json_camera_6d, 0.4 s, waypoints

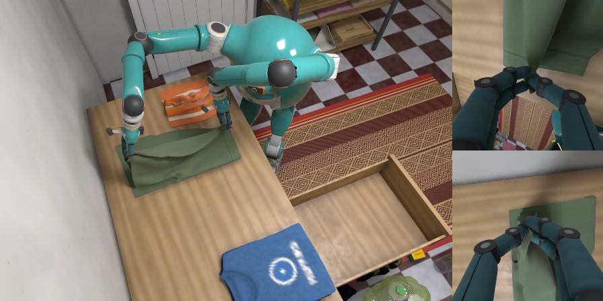R -375 9 1285, -28 68 68, -36 -73 58, 0, tips 0 -6 146, 12 5 147, -12 5 148. L -7 -101 1427, 14 77 62, -41 -52 75, 0, tips 0 9 145, 12 -4 146, -12 -5 145. Base. Camera 2103, -2 -50 -86
{"right": {"position": [-0.375, 0.009, 1.285], "rotation": [-0.890, 0.084, -0.449, -0.362, -0.729, 0.581], "gripper": 0.000, "thumb": [0.000, -0.006, 0.146], "index": [0.012, 0.005, 0.147], "middle": [-0.012, 0.005, 0.148]}, "left": {"position": [-0.007, -0.101, 1.427], "rotation": [-0.903, 0.354, -0.245, -0.409, -0.525, 0.747], "gripper": 0.000, "thumb": [0.000, 0.009, 0.145], "index": [0.012, -0.004, 0.146], "middle": [-0.012, -0.005, 0.145]}, "base": [0.000, 0.000, 0.000]}

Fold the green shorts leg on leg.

{"right": {"position": [-0.357, 0.015, 1.236], "rotation": [-0.900, 0.052, -0.433, -0.376, -0.597, 0.709], "gripper": 0.000, "thumb": [0.000, 0.021, 0.129], "index": [0.012, -0.015, 0.136], "middle": [-0.012, -0.018, 0.135]}, "left": {"position": [-0.004, -0.100, 1.421], "rotation": [-0.908, 0.337, -0.250, -0.399, -0.506, 0.765], "gripper": 0.000, "thumb": [0.000, -0.015, 0.130], "index": [0.012, 0.014, 0.136], "middle": [-0.012, 0.011, 0.137]}, "base": [0.000, 0.000, 0.000]}
